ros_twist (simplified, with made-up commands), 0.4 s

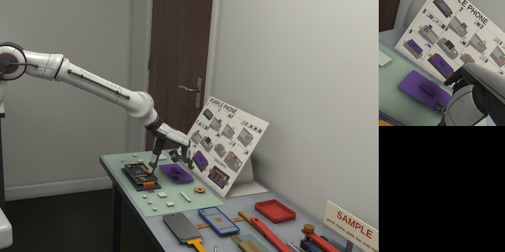R 726 -182 830, 4 -1 -100, 98 -22 4, 99, tips 21 -15 175, 21 148 176, 9 62 105, -14 57 94, -30 55 84. Base. Camera -102 -1286 1395, 61 75 -28, 79 -61 8

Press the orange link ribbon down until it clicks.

twist: {linear: {x: -0.002, y: 0.001, z: -0.001}, angular: {x: -0.01, y: -0.02, z: 0.00}}
gripper: {position: 0.100}
thumb: {thumb_x: 0.000, thumb_y: 0.000, thumb_z: 0.000}
index: {index_x: 0.000, index_y: 0.000, index_z: 0.000}
middle: {middle_x: 0.000, middle_y: 0.000, middle_z: 0.000}
ring: {ring_x: 0.000, ring_y: 0.000, ring_z: 0.000}
little: {little_x: 0.000, little_y: 0.000, little_z: 0.000}
cmd_vel: {linear: {x: 0.000, y: 0.000}, angular: {z: 0.000}}
